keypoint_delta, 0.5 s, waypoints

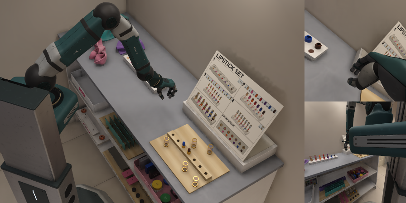R 85 1288 1315, 1 100 1, 91 -2 42, 19, tips 15 30 124, 24 64 125, 6 64 125. Base. Camera 1401, 1 71 70, 100 -1 0

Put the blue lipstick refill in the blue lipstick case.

R560511320498500509496501483t500500500i500500500m500499500 B500500500
